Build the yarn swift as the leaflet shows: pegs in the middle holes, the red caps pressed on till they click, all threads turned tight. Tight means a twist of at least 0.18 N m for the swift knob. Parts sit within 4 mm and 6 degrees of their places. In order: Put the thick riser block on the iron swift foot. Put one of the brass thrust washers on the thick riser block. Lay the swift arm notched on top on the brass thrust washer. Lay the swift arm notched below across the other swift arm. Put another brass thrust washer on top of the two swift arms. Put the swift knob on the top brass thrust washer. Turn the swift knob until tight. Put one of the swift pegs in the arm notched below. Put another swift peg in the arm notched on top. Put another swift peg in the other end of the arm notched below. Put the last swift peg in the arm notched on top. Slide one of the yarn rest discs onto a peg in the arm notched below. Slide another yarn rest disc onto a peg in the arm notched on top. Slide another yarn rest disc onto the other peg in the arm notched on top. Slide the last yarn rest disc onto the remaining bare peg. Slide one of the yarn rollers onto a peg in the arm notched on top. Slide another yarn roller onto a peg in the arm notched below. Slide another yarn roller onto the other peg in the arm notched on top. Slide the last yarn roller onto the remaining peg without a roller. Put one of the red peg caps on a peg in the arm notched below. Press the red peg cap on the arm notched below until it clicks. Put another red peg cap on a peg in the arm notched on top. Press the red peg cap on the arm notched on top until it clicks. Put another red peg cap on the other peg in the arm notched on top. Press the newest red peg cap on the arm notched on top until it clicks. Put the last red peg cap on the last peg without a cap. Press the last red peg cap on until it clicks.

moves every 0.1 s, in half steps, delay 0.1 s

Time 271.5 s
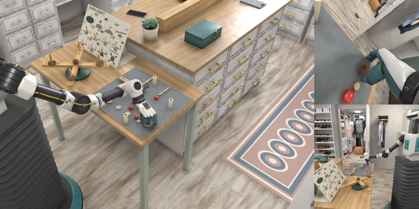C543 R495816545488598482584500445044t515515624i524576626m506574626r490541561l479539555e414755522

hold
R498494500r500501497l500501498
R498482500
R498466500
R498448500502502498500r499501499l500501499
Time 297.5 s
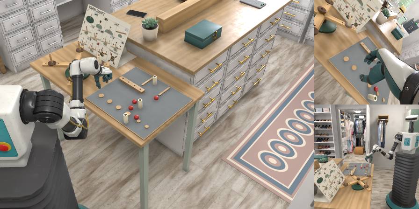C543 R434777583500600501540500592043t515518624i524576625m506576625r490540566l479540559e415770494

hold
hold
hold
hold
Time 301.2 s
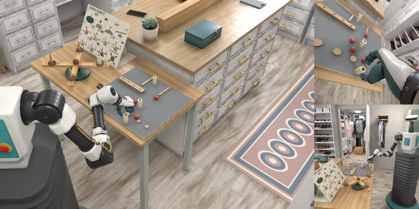C543 R466802553500600500578500563034t515522624i524571625m506571625r490540566l479540559e446772458

R498524500i500496500m500495500
R498510500t500504500i500496500m500495500
Rt500504500i500496500m500495500
R498500498t500504500i500496500m500495500
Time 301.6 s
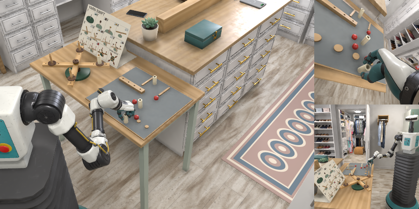C543 R466809553500600499578500563025t515526624i524567625m506565625r490540566l479540559e443773458

R498500500t500504500i500496500m500495500
R498500500t500499500i500496500m500500499
Ri500495500m500501500
Rt500503499i499500500m500498499
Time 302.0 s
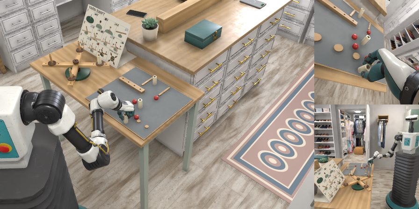C543 R466809553500600500578500563019t515528625i524562625m506562626r490540566l479540559e443773457

Rt500510498i499499499m500495499r500500499l500500499
Rr500500497l500500497
R498490500t501510498i500497499
R498474500m500495498r500500497
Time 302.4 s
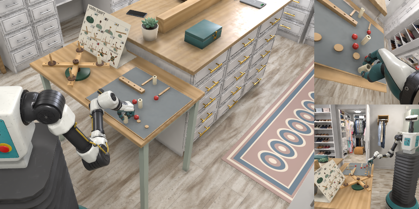C543 R466810553500600500578500563018t515529624i524562625m506562626r490540565l479540558e443773457

R490456507500496500500t500508498m500494498r500500497l501501498
R479442516500492500500l501501498
R460440533500484500500r500500497l501501498
R436450555500474500500r500500497l500500498
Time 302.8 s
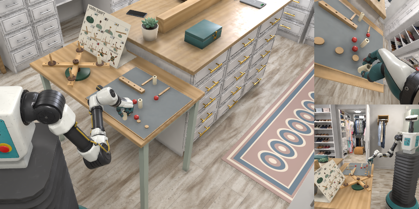C543 R464802554500600500576500565017t515529624i524562625m507562626r490540561l479540555e444773459

R419460568500468500500
R413462573500466500500r500501498l500500498
R413462573500464500500
R415462573500464500500
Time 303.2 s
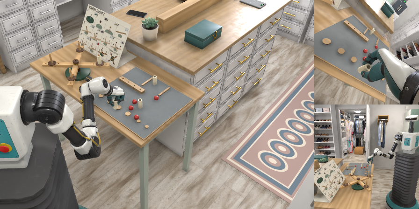C543 R450794566500600499561501579017t515529624i524562625m507562626r490540558l479541553e429775473

R415462573502464500500r499501499l500501499
R415462571502466500500
R415464569502466500500
R415462571500466500500r500501499
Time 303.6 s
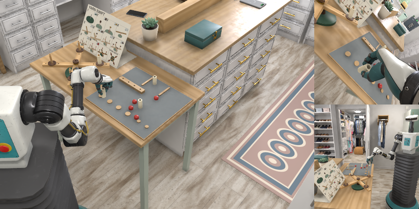C543 R432787582500600499539500592017t515529624i524562625m507562626r490542557l478541552e414772488

R415462571500466500500
R415462571500466500500t501509498i499496499m499493497r500501499
R415462569502466502500t501510498r500501499
R415460569502464502500t501511497
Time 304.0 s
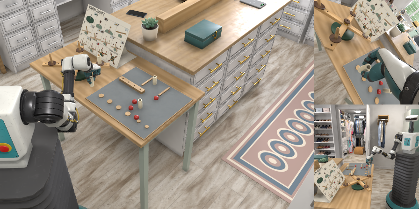C543 R415780596501600499516501599017t515529624i524562625m506561626r490542556l478542551e402764502

R415462569502466500500t500512497i499496499m500493497
R417462568502466500500
R420464562502468502500
R430466557502472502500
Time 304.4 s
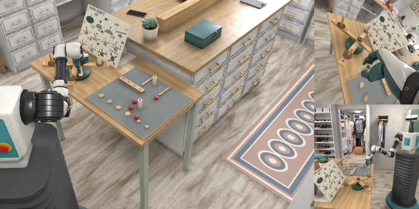C543 R397773611500600499491501600017t516530624i524562625m506561625r490543556l478542551e395752514

R441472547500476500500
R453476538500480500500
R462480529502486500500
R471484520502490500500
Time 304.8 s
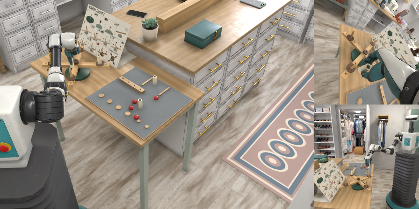C543 R385767622500600499473501596017t516530624i524562625m506561625r490543556l478542551e392739523

R481490511502494500500
hold
hold
hold
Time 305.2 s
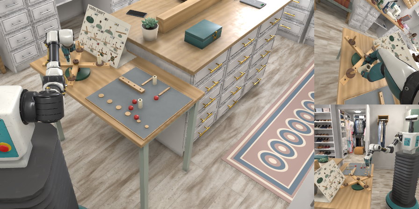C543 R381766625501600500468500595017t516530624i524562625m506561625r490543556l478542551e391734525

hold
R498496498
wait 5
R498496496
R498496496500498500500
Rt499511497
R500496496500500500500
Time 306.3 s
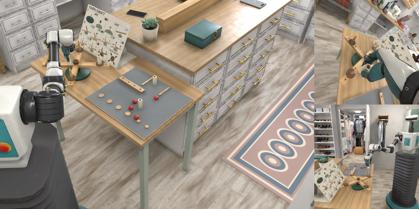C543 R380765625500600500467500595017t516530624i524562625m506561625r490543556l478542551e391734525

hold
hold
R498496498
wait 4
R498516496
R496536496
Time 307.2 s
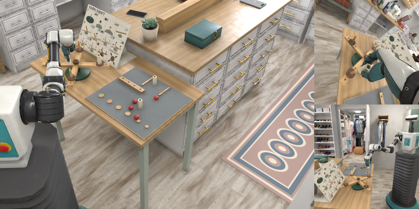C543 R381765625500600500468500595017t515530624i524561625m506561625r490543556l478542551e391734525

R496544496
R496532496
R498524496
R498524496
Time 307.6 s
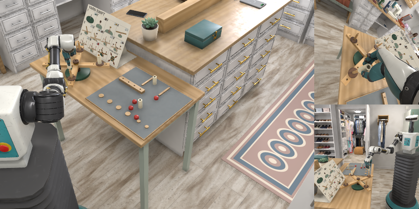C543 R380773625500600500468500595017t515530624i524561625m506561625r490543556l478542551e391736524

R498530498
R498538498
R498550498
R500556498
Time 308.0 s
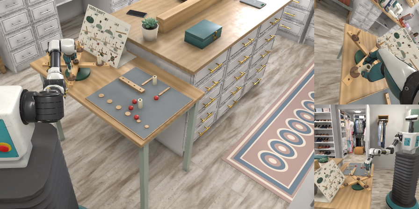C543 R380780625500600500468500595017t515530624i524561625m506561625r490543556l478542551e391738523

R500548496
R498530496
R498512498
hold
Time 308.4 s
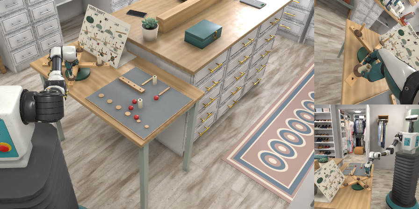C543 R380790625500600500468500595017t515530624i524561625m506561625r490543556l478542551e392739523

hold
hold
Rt500506498i500498499m500496498
R498494498t500501500i500499500m500499500
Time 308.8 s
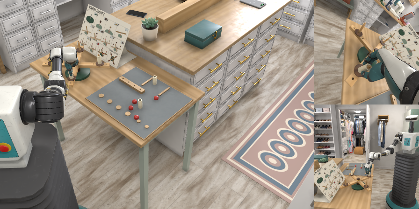C543 R380791625500600500468500595017t515529624i524561625m506561625r490543556l478542551e392738523

Rt500498500i500502500m500502500
Rt500496500i500505500m500504500
R498494496t500491500i500511500m500512500r500499502l500499502
Rm500511500r500500504l500498504
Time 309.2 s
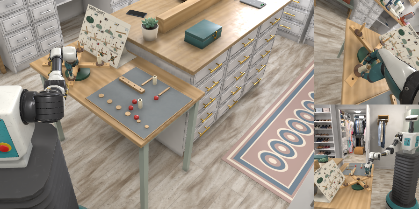C543 R380791625500600500468500595023t515526624i524565625m506564625r490543556l478542551e392738523

Rt500496500i500506500m500507500r500499503l500499503
Rm500501500r500498506l501498503
Rt500501500l501498503
R498482498t500498500i500503500m500503500r500500503
